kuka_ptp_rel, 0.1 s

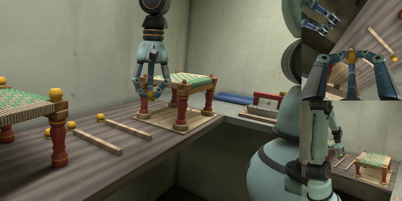R joints -26 5 123 -6 43 12, 322 164 174, 0 1 -100, 95 31 1, 26, tips 0 -21 146, 18 11 146, -19 11 146. Torso joints 252. Base. Camera -147 621 322, 69 -68 -25, -69 -72 5

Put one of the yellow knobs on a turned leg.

PTP_REL {A1 3.26, A2 -1.72, A3 0.31, A4 0.76, A5 1.18, A6 -3.83}
GRIP(11.4)
